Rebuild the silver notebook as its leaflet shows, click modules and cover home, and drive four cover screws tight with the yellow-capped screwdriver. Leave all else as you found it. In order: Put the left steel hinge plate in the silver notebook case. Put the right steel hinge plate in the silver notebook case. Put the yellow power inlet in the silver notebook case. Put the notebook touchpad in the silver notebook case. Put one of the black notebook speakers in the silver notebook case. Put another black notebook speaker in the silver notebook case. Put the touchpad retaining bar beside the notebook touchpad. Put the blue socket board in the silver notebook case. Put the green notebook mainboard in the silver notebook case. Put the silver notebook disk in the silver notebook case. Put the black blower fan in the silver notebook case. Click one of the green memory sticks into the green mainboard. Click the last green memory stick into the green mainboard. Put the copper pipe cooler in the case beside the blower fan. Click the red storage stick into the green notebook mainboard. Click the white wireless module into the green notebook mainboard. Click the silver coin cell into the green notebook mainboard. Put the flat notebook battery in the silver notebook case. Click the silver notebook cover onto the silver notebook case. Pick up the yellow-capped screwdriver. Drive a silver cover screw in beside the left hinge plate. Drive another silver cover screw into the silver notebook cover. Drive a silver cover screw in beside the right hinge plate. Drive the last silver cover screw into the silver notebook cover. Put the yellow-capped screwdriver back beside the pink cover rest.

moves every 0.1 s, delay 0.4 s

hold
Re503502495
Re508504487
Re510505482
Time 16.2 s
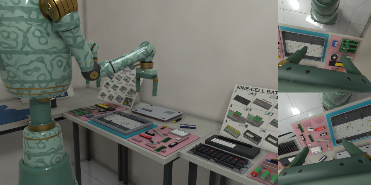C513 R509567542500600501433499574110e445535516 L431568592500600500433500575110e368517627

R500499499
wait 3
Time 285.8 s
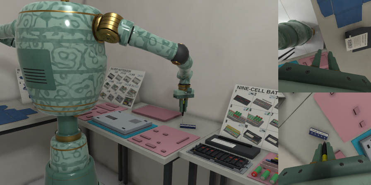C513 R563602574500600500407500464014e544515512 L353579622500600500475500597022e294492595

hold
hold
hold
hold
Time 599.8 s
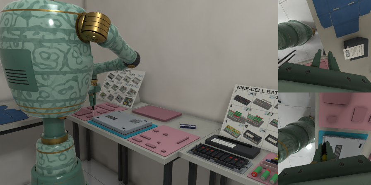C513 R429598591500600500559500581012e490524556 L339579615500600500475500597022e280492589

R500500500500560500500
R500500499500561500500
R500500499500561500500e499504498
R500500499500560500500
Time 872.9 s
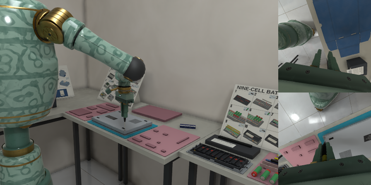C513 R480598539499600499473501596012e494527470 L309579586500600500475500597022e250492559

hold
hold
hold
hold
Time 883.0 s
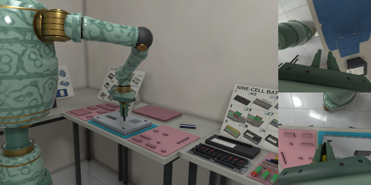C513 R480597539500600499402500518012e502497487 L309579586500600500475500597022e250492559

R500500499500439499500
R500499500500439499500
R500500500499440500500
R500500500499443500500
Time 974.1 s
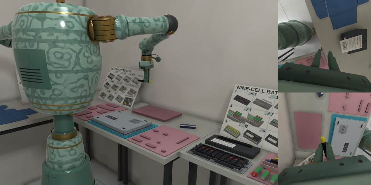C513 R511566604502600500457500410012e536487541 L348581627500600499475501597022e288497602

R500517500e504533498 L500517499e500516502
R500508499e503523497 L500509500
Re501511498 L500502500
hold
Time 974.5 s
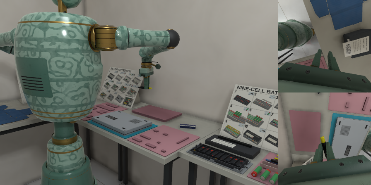C513 R511578605502600500457500410012e538504540 L348594627500600499475501597022e288507603

hold
hold
R508506498500510500500
R517512496500520500500
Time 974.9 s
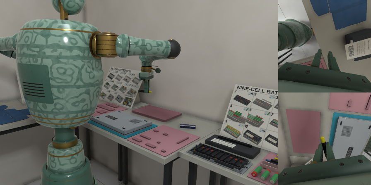C513 R511580604502600500457500410012e539510539 L348596627500600500475500597022e288508603

R526518494501529500500
R532522493501535500500
R535524492501539500500
R535523493501539500500
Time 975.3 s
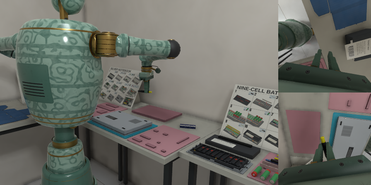C513 R514582604502600499449500414012e539511538 L348596627500600499475501597022e288509603

R534523492501539500500
R534523492501538500500
R534524492501539500500
R534524493501539500500
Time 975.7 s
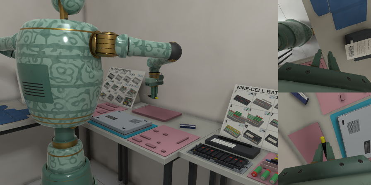C513 R529593601501600499410500457012e540515533 L348596627500600499475501597022e288509603

R534523493501538500500e498507502
R533522493501538500500e498507504
R529520494501538500500
R522518495500534499500
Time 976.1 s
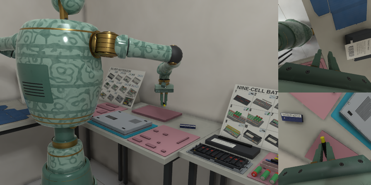C513 R541602598500600499400500506012e540519531 L348596627500600499475501597022e288509603

R516519497500521499500
R512522497
R507522498501501500500
R503520499
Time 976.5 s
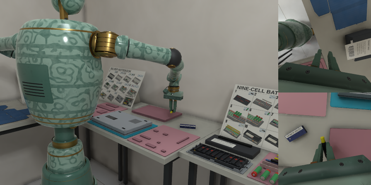C513 R554611595499600500419500558012e539522534 L348596627500600499475501597022e288509603

R500513500
R500508500
R500505500
R500506500
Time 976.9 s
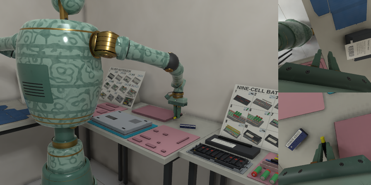C513 R559620594499600500427500568012e536528537 L348596627500600499475501597022e288509603

R500505500
R500504499
R499504499
hold
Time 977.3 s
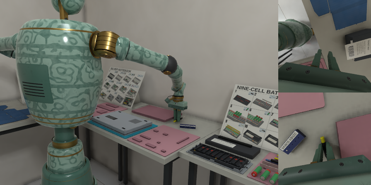C513 R559624594500600500427500568012e535530538 L348596627500600499475501597022e288509603

hold
R499502499
R499501499500500500512
hold
R500500500
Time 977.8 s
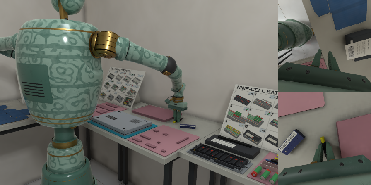C513 R559624594500600500427500568012e535530538 L348596627500600499475501597022e288509603

hold
R500499500
hold
R500498500500500500507
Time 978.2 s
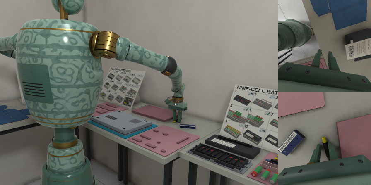C513 R559625594500600500427500568024e535531538 L348596627500600499475501597022e288509603

R500490500
R499479499500500500512
R492467496
R483460492500500500507e514471478
R472463487
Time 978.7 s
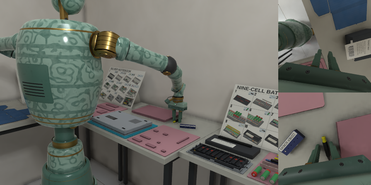C513 R559623595500600500427500568031e535530537 L348596627500600499475501597022e288509603

R463470483500500500507
R459474481
R460476482499500501503
R468482486
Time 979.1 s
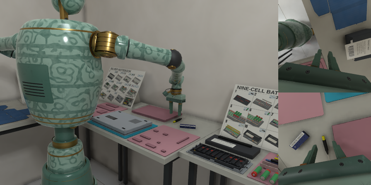C513 R552608592501600501427500568050e541519528 L348596627500600499475501597022e288509603

R478488490
R488494495
hold
hold
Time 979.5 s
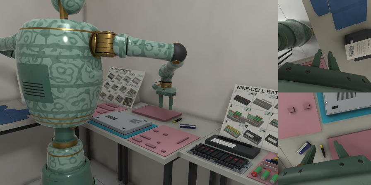C513 R537599585501600500427500568060e543513519 L348596627500600499475501597022e288509603

hold
hold
hold
R500499500
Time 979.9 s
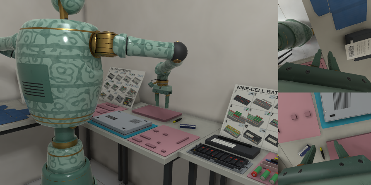C513 R534597583500600500427500568060e543513518 L348596627500600499475501597022e288509603

hold
hold
R500500500
hold
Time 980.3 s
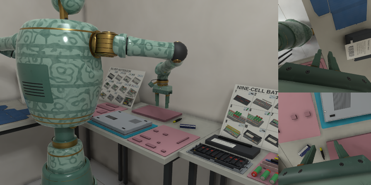C513 R534597583500600500427500568060e543513518 L348596627500600499475501597022e288509603

hold
hold
hold
hold
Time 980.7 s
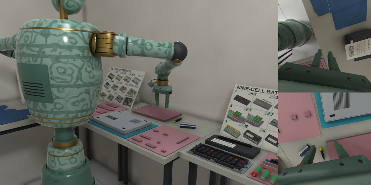C513 R534597583500600500427500568060e543513518 L348596627500600499475501597022e288509603

done
